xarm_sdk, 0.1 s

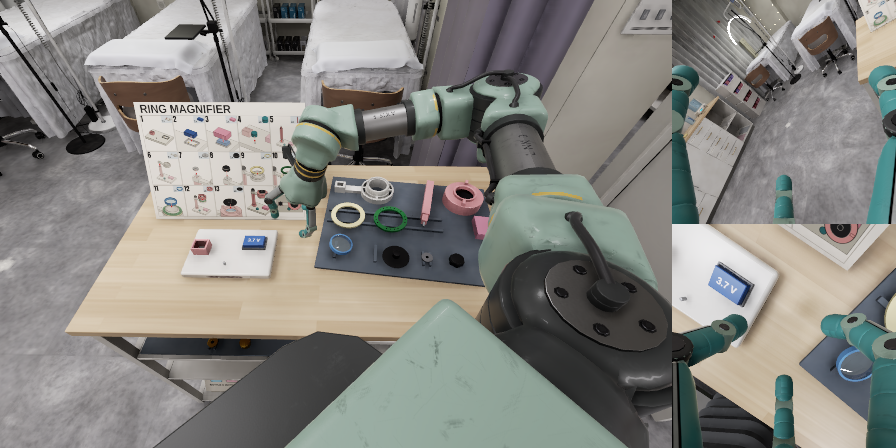R 496 -277 920, 25 15 -96, -61 -75 -28, 70, tips 0 -43 147, 37 22 146, -37 22 147. L 258 475 1121, 96 -27 -9, -28 -94 -19, 142, tips 0 82 147, 71 -41 147, -71 -41 147. Base. Head -40 49. Camera 83 -51 1424, 50 -42 -75, -64 -77 0
right.set_servo_cartesian([496.3, -276.6, 920.4, -163.7, -5.5, -40.7])
right.set_gripper_position(418)
right.move_thumb(0.0, -42.8, 146.8)
right.move_index(37.2, 21.6, 146.4)
right.move_middle(-37.0, 21.5, 146.5)
left.set_servo_cartesian([258.0, 474.6, 1121.4, -116.6, -77.8, -79.7])
left.set_gripper_position(850)
left.move_thumb(0.0, 82.0, 146.6)
left.move_index(71.1, -41.0, 146.5)
left.move_middle(-71.1, -41.0, 146.5)
base.move(0.0, 0.0, 0.0)
head.move(-40.0, 48.8)

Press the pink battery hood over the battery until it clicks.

right.set_servo_cartesian([447.7, -339.5, 933.0, -156.0, -11.3, -43.6])
right.set_gripper_position(425)
right.move_thumb(0.0, -43.1, 146.8)
right.move_index(37.8, 22.1, 146.4)
right.move_middle(-37.7, 22.0, 146.5)
left.set_servo_cartesian([258.3, 474.6, 1121.4, -116.6, -77.8, -79.7])
